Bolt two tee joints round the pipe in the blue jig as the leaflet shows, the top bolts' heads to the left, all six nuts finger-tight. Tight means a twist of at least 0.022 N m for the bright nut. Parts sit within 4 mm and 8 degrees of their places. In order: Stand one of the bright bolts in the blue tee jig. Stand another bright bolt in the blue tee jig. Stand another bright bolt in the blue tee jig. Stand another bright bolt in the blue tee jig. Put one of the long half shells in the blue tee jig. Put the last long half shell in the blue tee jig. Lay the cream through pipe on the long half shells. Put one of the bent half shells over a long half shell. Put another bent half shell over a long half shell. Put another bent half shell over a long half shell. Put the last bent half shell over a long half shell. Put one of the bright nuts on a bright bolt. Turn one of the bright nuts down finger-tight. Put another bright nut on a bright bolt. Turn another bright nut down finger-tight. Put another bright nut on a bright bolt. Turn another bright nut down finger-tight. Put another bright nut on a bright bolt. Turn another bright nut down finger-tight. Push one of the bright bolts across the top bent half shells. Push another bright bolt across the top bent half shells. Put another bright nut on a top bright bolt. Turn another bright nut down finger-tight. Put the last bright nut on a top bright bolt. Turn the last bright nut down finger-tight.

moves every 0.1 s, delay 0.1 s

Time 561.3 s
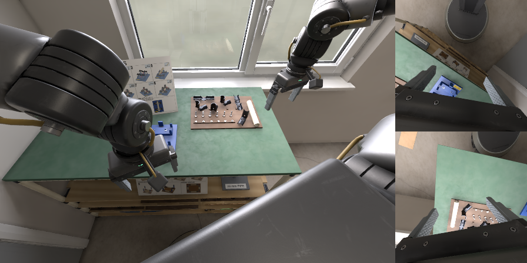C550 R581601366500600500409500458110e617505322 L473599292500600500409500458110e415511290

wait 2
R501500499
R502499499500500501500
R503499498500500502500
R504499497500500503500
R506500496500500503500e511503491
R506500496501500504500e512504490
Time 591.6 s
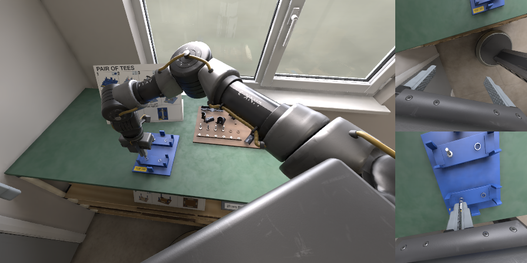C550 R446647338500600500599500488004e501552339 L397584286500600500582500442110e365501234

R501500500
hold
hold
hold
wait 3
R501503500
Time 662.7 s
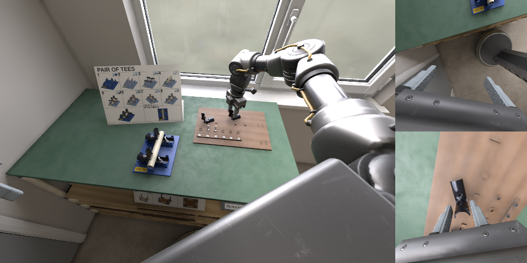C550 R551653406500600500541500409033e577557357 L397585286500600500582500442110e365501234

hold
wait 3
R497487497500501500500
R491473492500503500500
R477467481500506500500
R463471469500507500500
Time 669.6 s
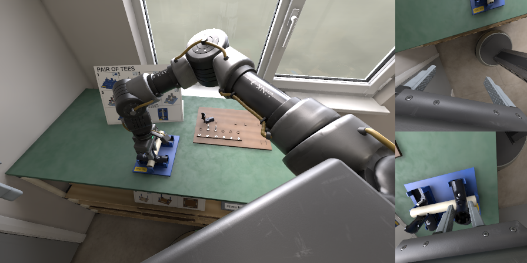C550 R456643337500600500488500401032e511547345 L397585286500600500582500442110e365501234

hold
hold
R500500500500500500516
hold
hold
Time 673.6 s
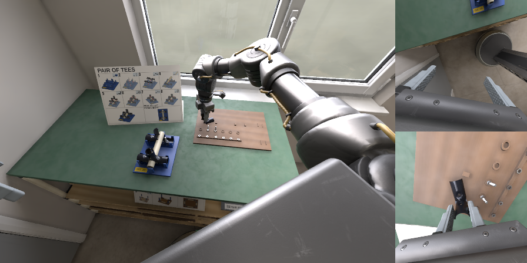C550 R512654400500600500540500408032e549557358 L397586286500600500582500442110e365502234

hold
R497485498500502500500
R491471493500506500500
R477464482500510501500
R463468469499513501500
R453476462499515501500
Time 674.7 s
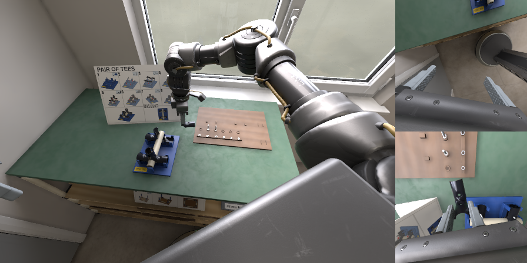C550 R486636379498600500510500400032e538545356 L397585286500600500582500442110e365501234

R456500469500512501500
R463506479499508501500
R474512490499505501500
R484513497
R492509501
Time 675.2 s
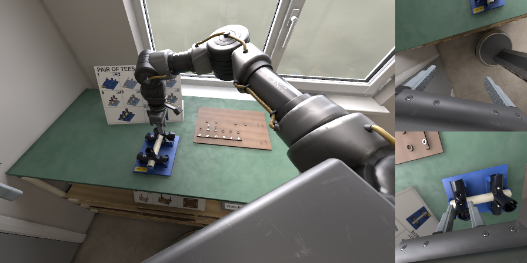C550 R463637364496600500488499401032e522548351 L397585286500600500582500442110e365501234

R496504501
hold
hold
hold
hold
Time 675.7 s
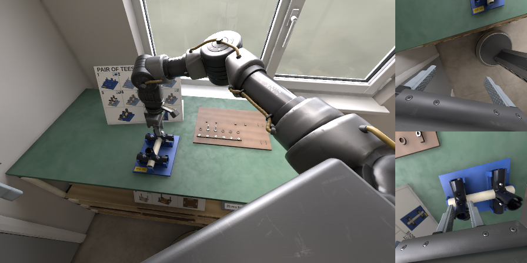C550 R460639365495600500488499401032e519550350 L397585286500600500582500442110e365501234

R500503500
R499505499
R498506499
R499505500
R500504500
R501503500
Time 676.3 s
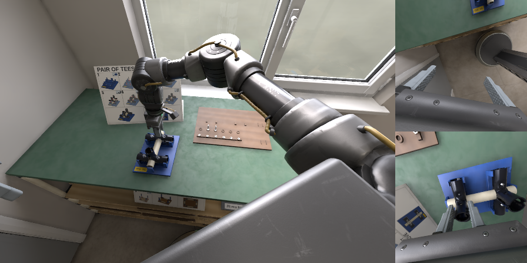C550 R460641364495600500488499401032e518551350 L397585286500600500582500442110e365501234

R501503500
R500504500
R500503500
R500502500
hold
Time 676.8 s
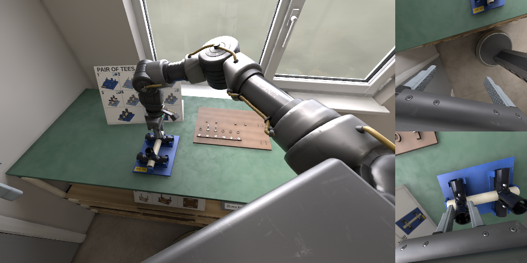C550 R460643365495600500488499401032e518553350 L397585286500600500582500442110e365501234

hold
R500501499500500500516
hold
hold
R500500500
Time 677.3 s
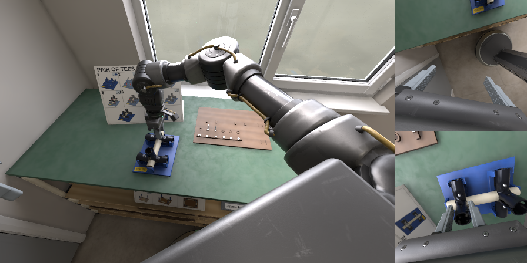C550 R460644364495600500488499401041e518553350 L397585286500600500582500442110e365501234

hold
hold
R500497500
R501485500
R504473500500499500500
R516473501500497500500
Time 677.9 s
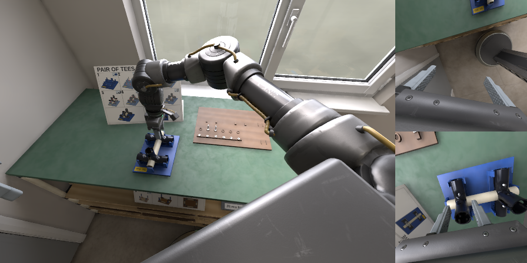C550 R460643364495600500488499401048e518552350 L397585286500600500582500442110e365501234

R531482501500495500472e530479511
R549496503500493499500e544486515
R561505504500491499500e555492516
R567512504500490499500e562500515
R567514504500489499500e561502511
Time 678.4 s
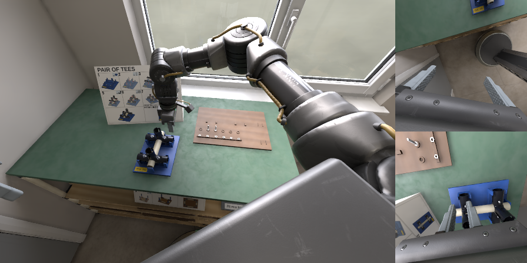C550 R478635366496600500498500400019e536544356 L397585286500600500582500442110e365501234

R567514504500489499500e560504507
R567514504500489499500e557504502
R565514503500490499500e558504499
R566514504500490499500e557504495
R566512504500490499500
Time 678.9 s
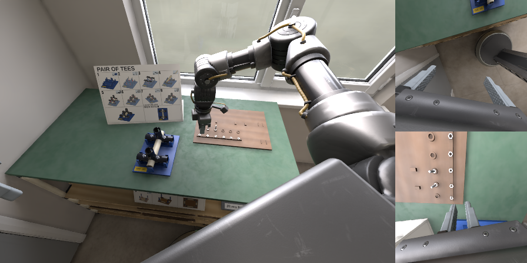C550 R511642367497600500516500401020e566545358 L397585286500600500582500442110e365501234

R567515504500490498500
R565512504500490499500
R563514503500491499500
R553515503500492499500
R542516503500493499500
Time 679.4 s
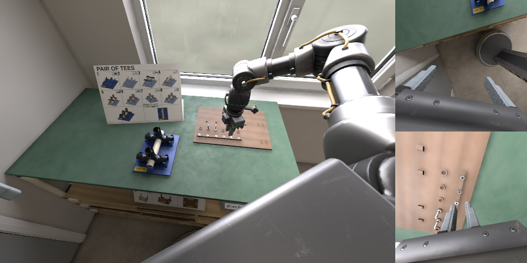C550 R543648369499600500533500406020e594548352 L397584286500600500582500442110e365501234

R526516502500495499500e518512493
R514516501
R504511500
R501505500
hold
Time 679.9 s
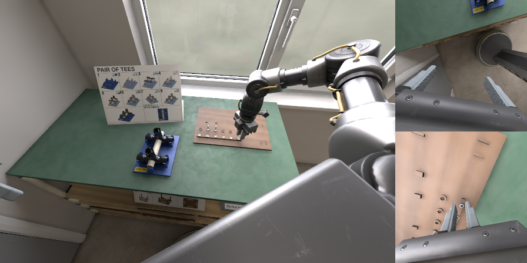C550 R556657369500600499540500408020e602554348 L397585286500600500582500442110e365501234

hold
hold
R500506500
R500512500
R500511500
R500506500500500500487
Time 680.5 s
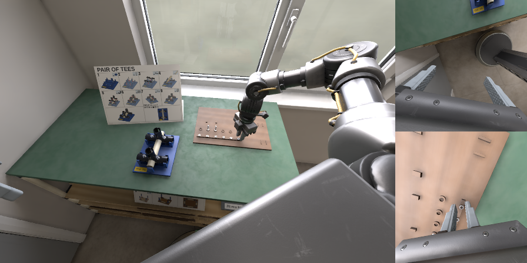C550 R556658370500600500540500408020e602555349 L397585286500600500582500442110e365501234

R500502500
hold
hold
hold
hold
R494488500500500500497
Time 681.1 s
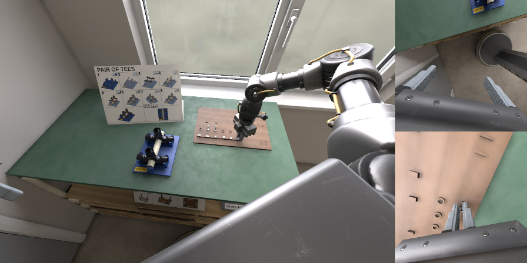C550 R556661370500600500540500408009e601556349 L397585286500600500582500442110e365501234

R486477499
R468473498
R454477496
R442481496e455489518
R439484495e448489516
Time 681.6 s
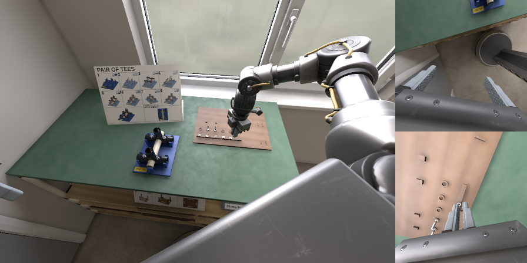C550 R545652369500600500540500408009e595552352 L397585286500600500582500442110e365501234

R437485495500501500500
R439485495
R437483496
R438485495
R438486495
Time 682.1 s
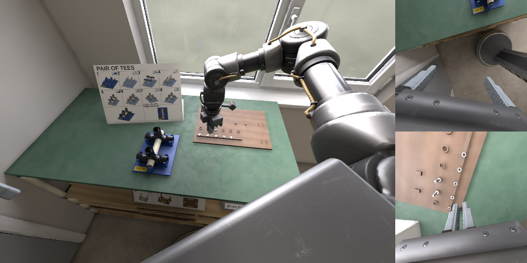C550 R517643367500600500539500408009e568546358 L397583286500600500582500442110e366501234

R437485496e441491497
R437486495501501500500e440490493
R439486495e441491489
R442491495e442491485
R449495497e447493483
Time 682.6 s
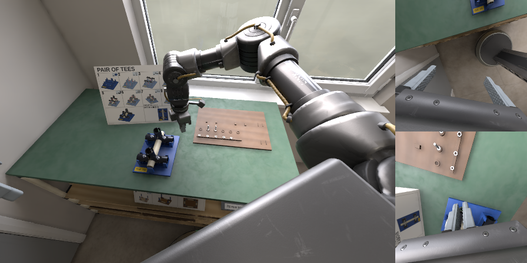C550 R483637365500600500538500407009e538544356 L397585286500600500582500442110e365501234

R464508498
R479519500
R491523501
R496520501
R498512500
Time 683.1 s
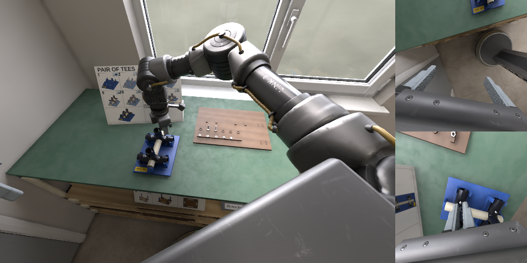C550 R467640364500600500538500407009e521547351 L397585286500600500582500442110e365501234

R498506500
R499501500
hold
hold
hold
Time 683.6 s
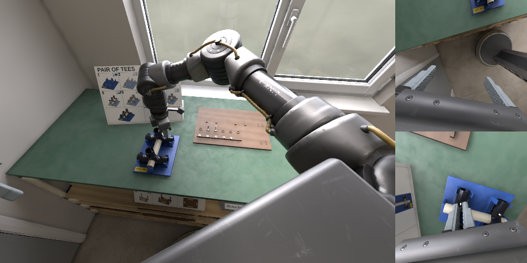C550 R466645364500600500538500407009e520550350 L397585286500600500582500442110e365501234

R500505501
R500509501
R500510500499501500500
R501507500
R501504500500500500500
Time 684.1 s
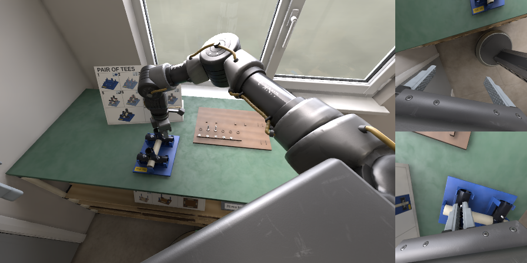C550 R466647364500600500538500407009e519552350 L397585286500600500582500442110e365501234

R500503500
R500502500500502500500
R500501500500506500500
R501501499500520500500
R501501498500535500500
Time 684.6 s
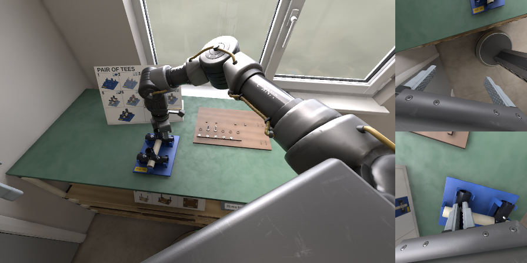C550 R466649365500600500534500406009e519553350 L397585286500600500582500442110e365501234

R500501498500545500500e503510501
R500501498500550500500
R500501497500550500500e500503501
R499501498500546500500
R499501499500529500500
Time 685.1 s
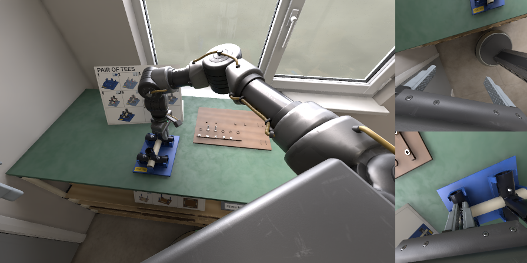C550 R466649363500600500463500407009e521557351 L397585286500600500582500442110e365502234

R500501499500512500500
R500501500500502500500
hold
hold
hold
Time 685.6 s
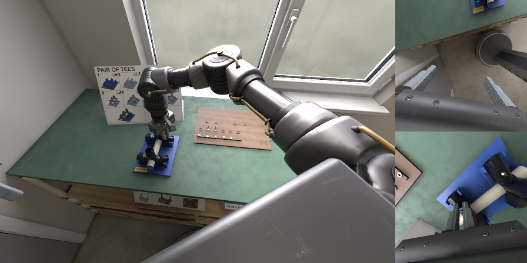C550 R466649363500600500440500420009e521558351 L397585286500600500582500442110e365502234

R500500500500492500506
R500499501500481500500
R500499502500463500500e496487499
R501499502500448500500
R500499502500438500500
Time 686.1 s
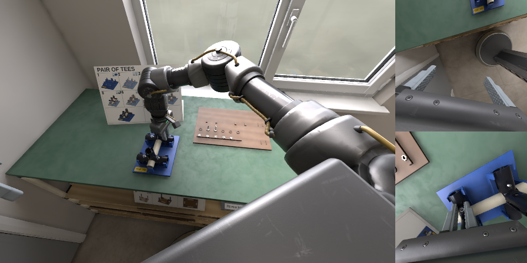C550 R466649363500600500462500408015e520555351 L397585286500600500582500442110e365501234

R500499503500441500494
R500500502500467500500
R501500501500500500500
R500500498500532500500
R500500497500552500500e505512502
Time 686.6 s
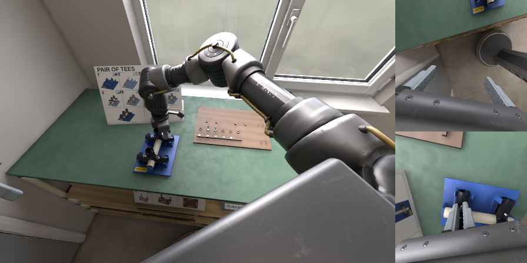C550 R466648364500600500523500403010e519551350 L397585286500600500582500442110e365501234

R500500497500562500500
R500500498500559500505
hold
R500500499500501500500
R500500501500468500500e497489498
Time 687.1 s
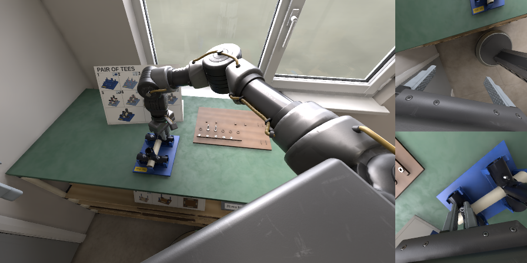C550 R466648363500600500446500416015e521557351 L397585286500600500582500442110e365501234

R500500502500448500500
R500500503500438500500
R500500502500441500494
R501500501500467500500
R501499500500499500500
